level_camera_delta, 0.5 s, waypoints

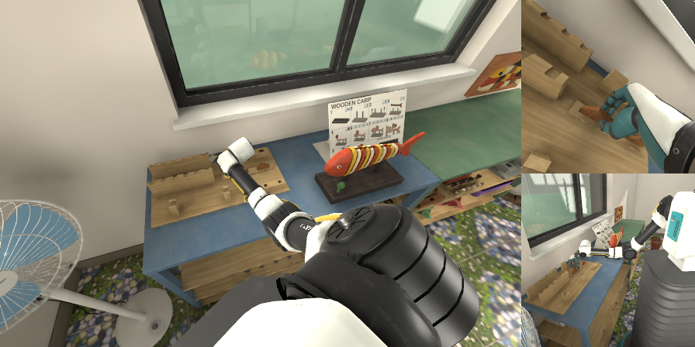R -110 679 618, 0 100 0, -31 0 95, 16, tips 15 31 124, 24 63 125, 6 62 125, -10 40 66, -22 39 60. Base. Head -43 49. Camera 740, 0 76 65, 100 0 0

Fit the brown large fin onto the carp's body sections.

R500509499500500500485t499507500i500492500m500490500r500500500l500500500 B500500500
